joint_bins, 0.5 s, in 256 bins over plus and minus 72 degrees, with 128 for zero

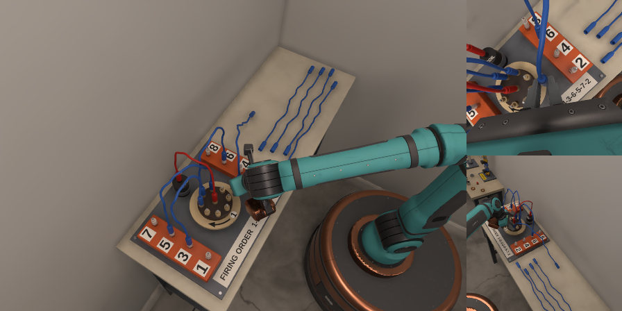R joints -15 -3 108 -30 67 -101, 665 59 141, 29 -40 -87, -80 -60 0, 16. Camera 625 523 1014, 8 -53 -84, -98 -17 2

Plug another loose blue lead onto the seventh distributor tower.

128 130 129 116 113 123 0
